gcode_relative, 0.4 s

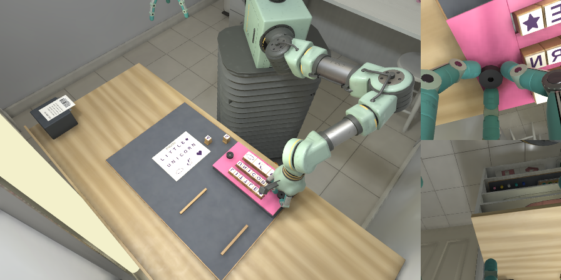R 423 -158 236, 0 0 -100, 0 100 0, 142, tips 0 -82 147, 71 41 147, -71 41 147. L 120 634 54, 0 -1 -100, 75 -66 0, 26, tips 0 21 146, 18 -10 146, -18 -10 146. Base. Camera 383 967 882, -6 -57 -82, -99 13 -1

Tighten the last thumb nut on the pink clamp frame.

T2 G91 G1 X0.2 Y-0.1 Z0.5 A0.2 B0.2 C48.6 S28.2
T2 M100 (index) 1.0 -0.9 0.0
T2 M100 (middle) -0.8 -1.0 0.1
